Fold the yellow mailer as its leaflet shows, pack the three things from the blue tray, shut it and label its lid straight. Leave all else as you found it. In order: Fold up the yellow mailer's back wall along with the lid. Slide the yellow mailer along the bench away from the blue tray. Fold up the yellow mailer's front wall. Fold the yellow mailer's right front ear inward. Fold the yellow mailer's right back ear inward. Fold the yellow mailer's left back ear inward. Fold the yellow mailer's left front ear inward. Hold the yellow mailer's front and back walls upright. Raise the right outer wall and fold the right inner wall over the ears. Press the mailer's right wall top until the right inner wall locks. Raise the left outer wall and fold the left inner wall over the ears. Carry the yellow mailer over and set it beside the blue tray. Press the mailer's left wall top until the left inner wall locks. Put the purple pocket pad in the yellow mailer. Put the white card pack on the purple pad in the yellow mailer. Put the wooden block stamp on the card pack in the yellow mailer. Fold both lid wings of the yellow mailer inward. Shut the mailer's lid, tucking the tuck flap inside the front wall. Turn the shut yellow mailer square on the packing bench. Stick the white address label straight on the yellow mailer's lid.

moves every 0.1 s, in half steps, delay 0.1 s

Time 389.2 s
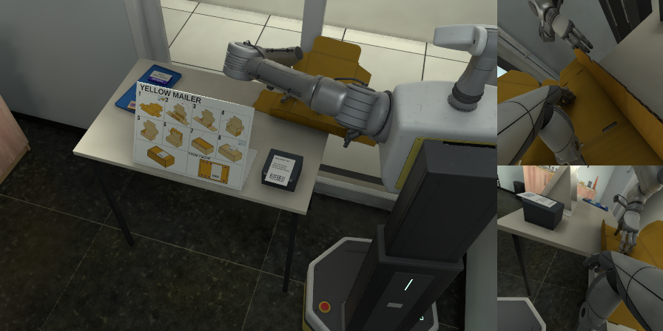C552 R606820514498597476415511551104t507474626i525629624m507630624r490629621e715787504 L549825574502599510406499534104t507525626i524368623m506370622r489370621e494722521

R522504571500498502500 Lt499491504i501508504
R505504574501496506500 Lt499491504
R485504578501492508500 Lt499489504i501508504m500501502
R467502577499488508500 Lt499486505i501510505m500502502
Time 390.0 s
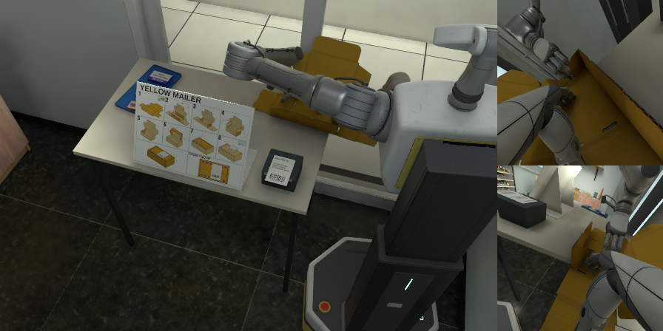C552 R599821542495597475407505537104t507474626i525627625m507629625r488630621e710775518 L549825574502599510406499534104t507525626i524368622m507370621r489370621e494722521

R455500508500492502500i500503499 Lt499490504
R476500502i500503499 Lt499489504
R500500502500502500500i500502499 Lt499489504
R527496501502504498500 Lt499489505i500509505
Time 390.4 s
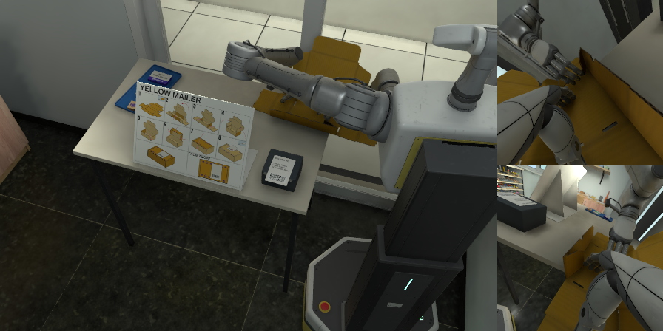C552 R591821544495597475406504533104t507474626i525630624m507629625r488630621e701773523 L549825574502599510406499534104t507525626i524368622m507370621r489370621e494722521

R541492503501508496500 Lt499489504
R536488506505508491500i501499500 Lt499488505
R520486511509508484500 Lt499484505i500511505m500502502
R509482519514510477500i502495502 Lt499485505
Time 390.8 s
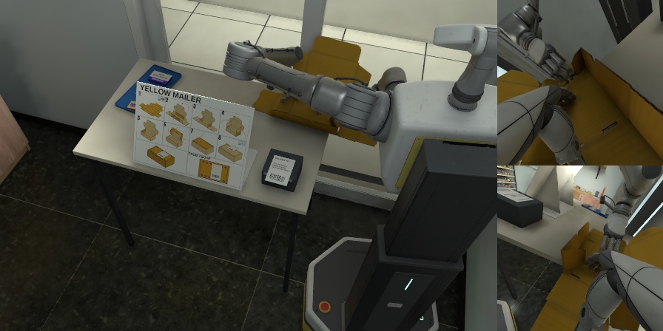C552 R598818546500598480408508539104t507473625i525631623m507629625r488630621e706772523 L549825574502599510406499534104t507525626i524369623m507370622r489370621e494722521

R508478521516512477500e478470526 Lt499486505i500510505
R511480516515510481500i500499501 Lt499488505i500510505
R525484506512508486500i499501500 Lt499490504i500509504m500501502
R555490488507504491500 Lt499491504i500508504
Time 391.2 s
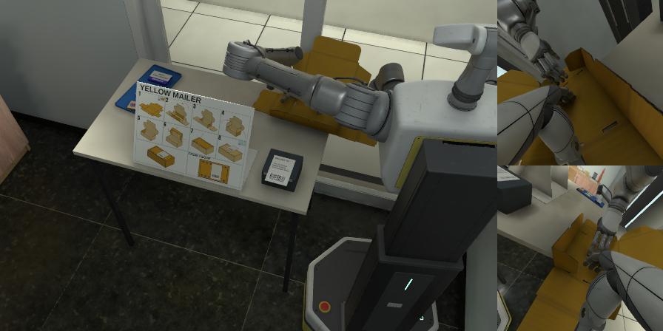C552 R601815549512599489413516547104t507474625i525628624m507629625r488630621e703768526 L549825574502599510406499534104t507525626i524368622m507370622r489370621e494722521

R579494476 Lt499490504
R596496467 Lt499489505i500509505
R598496467500500498500 Lt499487505i500510505m500502502
R584496471 Lt499486505
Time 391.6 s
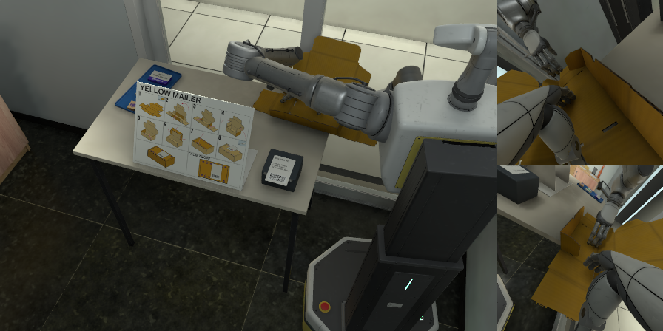C552 R618813544514599491414517549104t507474625i525629624m507629625r488630621e717767522 L549825574502599510406499534104t507525627i524369623m506371622r489370621e494722521

R561498479 Lt499484506i500511505m500502502
R531500489 Lt499484506
Lt499485506i500510505
Lt499485506
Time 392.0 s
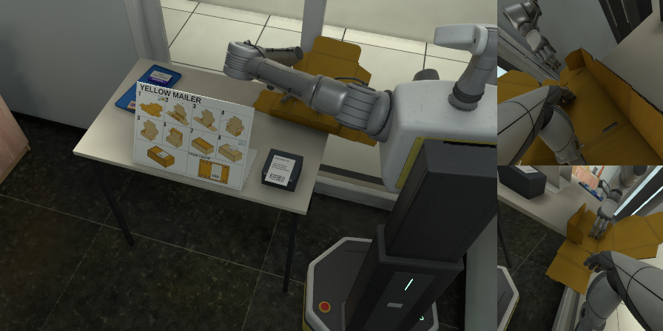C552 R629812540515599491414517549104t507474625i525629624m507629625r488630621e730766517 L549825574502599510406499534104t507525627i524369623m506371622r489370621e494722521

Lt499484506i500511505
Lt499484506
Lt499484506
Lt499484506
R500502502 Lt499484506
Lt499484506
Lt499484506
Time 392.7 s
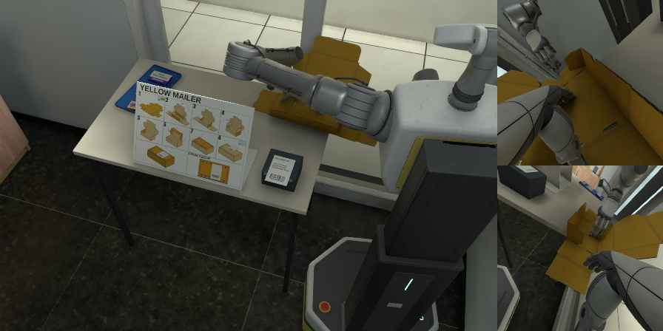C552 R629813540515598491414518548104t507474625i525629624m507629625r488630621e729766517 L549825574502599510406499534104t507525627i524369623m506371622r489370621e494722521

Lt499484506
Lt499484506
R507500519 Lt499484506
R518500544502500500500 Lt499484506
R530500570 Lt499484506
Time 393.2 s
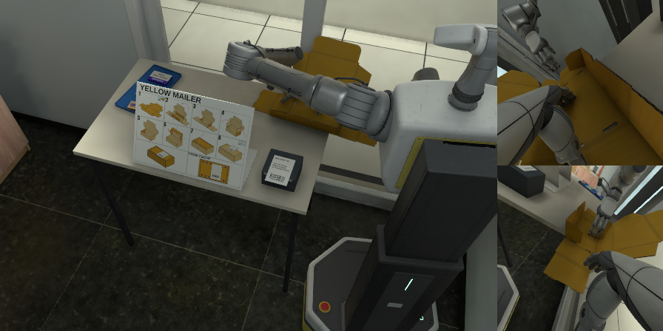C552 R630813543515598491414518548104t507474625i525629624m507629625r488630621e730766517 L549825574502599510406499534104t507525627i524369623m506371622r489370621e494722521

R538500589 Lt499484506
R535500587500498502500 Lt499484506
R524502571 Lt499484506
R505510550503500504500 Lt499484506
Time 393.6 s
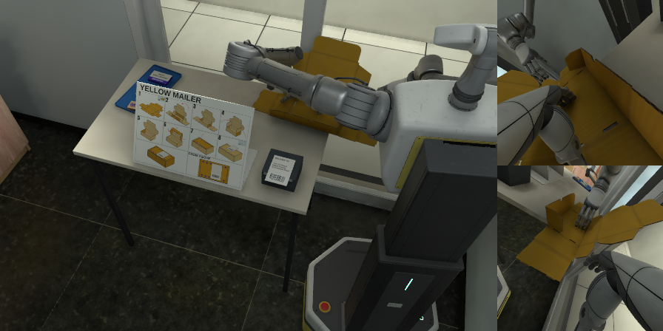C552 R637813560515599491414517548104t507474625i525629624m507629625r488630621e733759520 L549825574502599510406499534104t507525627i524369623m506371622r489370621e494722521

R484520535505500505500 Lt499484506
R467528522505498507500 Lt499484506
R460530513505498507500 Lt499484506
R464524490505498505500 Lt499484506
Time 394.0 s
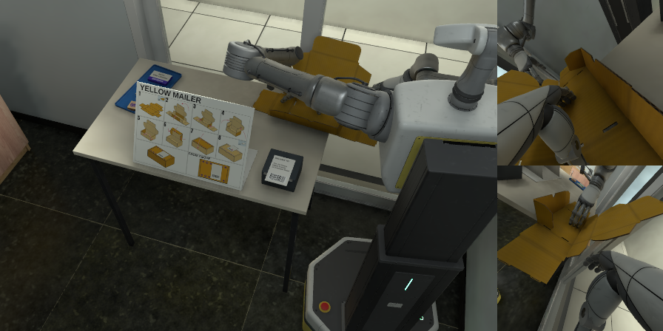C552 R633818567511599494413512547104t507474625i525629624m507629625r488630621e730761521 L549825574502599510406499534104t507525627i524369623m506371622r489370621e494722521

R471512464e490520492 Lt499484506
R472504442 Lt499484506
R469504428 Lt499484506
R461506428502502502500i501500500 Lt499484506
